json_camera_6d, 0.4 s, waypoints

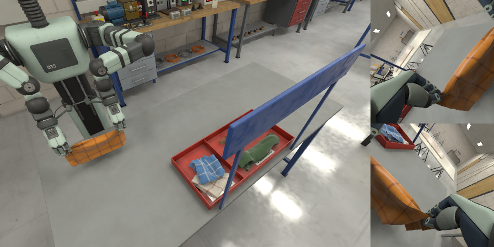R -468 108 754, 1 69 73, 54 61 -58, 0, tips 11 30 106, 18 42 106, 1 44 106, -11 39 102. L -294 25 833, 0 69 72, -54 -61 58, 0, tips 14 -31 106, 18 -42 105, 7 -42 106, -11 -38 102. Base. Camera 770, -1 -69 -72
{"right": {"position": [-0.468, 0.108, 0.754], "rotation": [0.840, -0.398, 0.370, 0.543, 0.607, -0.580], "gripper": 0.000, "thumb": [0.011, 0.030, 0.106], "index": [0.018, 0.042, 0.106], "middle": [0.001, 0.044, 0.106], "ring": [-0.011, 0.039, 0.102]}, "left": {"position": [-0.294, 0.025, 0.833], "rotation": [-0.842, 0.389, -0.374, -0.539, -0.611, 0.579], "gripper": 0.000, "thumb": [0.014, -0.031, 0.106], "index": [0.018, -0.042, 0.105], "middle": [0.007, -0.042, 0.106], "ring": [-0.011, -0.038, 0.102]}, "base": [0.000, 0.000, 0.000]}

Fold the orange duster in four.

{"right": {"position": [-0.464, 0.130, 0.764], "rotation": [0.845, -0.389, 0.366, 0.534, 0.645, -0.547], "gripper": 0.000, "thumb": [0.016, 0.066, 0.089], "index": [0.016, 0.023, 0.097], "middle": [0.004, 0.033, 0.101], "ring": [-0.010, 0.038, 0.102]}, "left": {"position": [-0.288, 0.045, 0.845], "rotation": [-0.838, 0.393, -0.378, -0.545, -0.641, 0.541], "gripper": 0.000, "thumb": [0.017, -0.063, 0.089], "index": [0.016, -0.023, 0.096], "middle": [0.004, -0.033, 0.100], "ring": [-0.011, -0.038, 0.102]}, "base": [0.000, 0.000, 0.000]}
